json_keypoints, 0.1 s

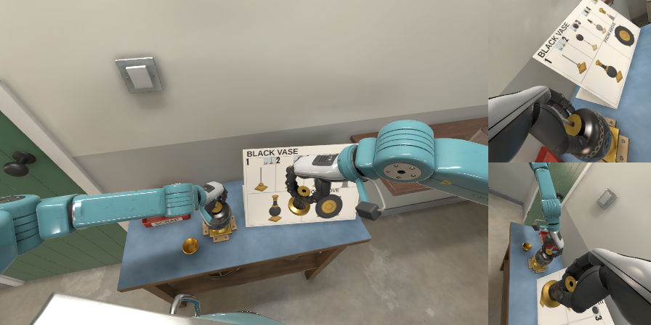R 385 -81 1084, 0 0 -100, 50 86 0, 21, tips 16 28 124, 24 64 125, 6 63 126. L 426 152 889, 1 0 -100, -96 27 0, 47, tips 16 -15 124, 25 -77 125, 6 -78 126. Base. Camera 108 12 1494, 65 10 -76, 15 -99 0
{"right": {"points": [385.4, -81.6, 1204.4, 374.8, -99.2, 1084.4, 395.3, -63.8, 1084.4], "thumb": [16.0, 27.6, 123.8], "index": [23.6, 63.9, 124.9], "middle": [6.4, 63.0, 125.6]}, "left": {"points": [425.3, 151.7, 1009.3, 393.5, 161.4, 889.2, 458.3, 143.2, 889.5], "thumb": [15.7, -15.3, 124.2], "index": [24.6, -77.3, 125.4], "middle": [6.4, -77.9, 125.6]}, "base": [0.0, 0.0, 0.000]}

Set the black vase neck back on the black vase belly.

{"right": {"points": [385.3, -81.6, 1204.8, 378.5, -92.5, 1084.8, 391.4, -70.4, 1084.8], "thumb": [19.5, 61.0, 110.1], "index": [20.2, 43.4, 116.8], "middle": [5.3, 48.8, 119.3]}, "left": {"points": [425.1, 152.0, 1009.3, 392.7, 161.9, 889.2, 458.8, 143.4, 889.4], "thumb": [15.7, -14.8, 124.4], "index": [23.7, -77.9, 125.4], "middle": [6.4, -78.7, 125.1]}, "base": [-0.1, 0.2, 0.000]}
